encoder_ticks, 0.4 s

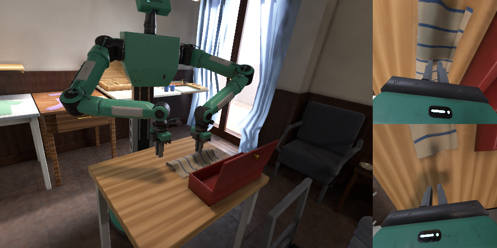R joints 56 25 -74 94 -121 91 -40, 562 -77 117, 1 0 -100, 97 25 1, 14. L joints 80 35 -116 102 -107 62 -1, 518 159 75, 0 1 -100, 97 26 1, 13. Torso joints 821. Base. Camera 1326 -336 605, -83 42 -38, 41 91 9
2682,2336,1203,3121,671,3086,1590,14,2963,2442,731,3213,833,2753,2033,13,821,0,0,2048

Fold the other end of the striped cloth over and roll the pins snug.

2666,2486,1223,3270,706,3096,1589,14,2959,2430,735,3217,830,2757,2050,13,821,0,0,2048
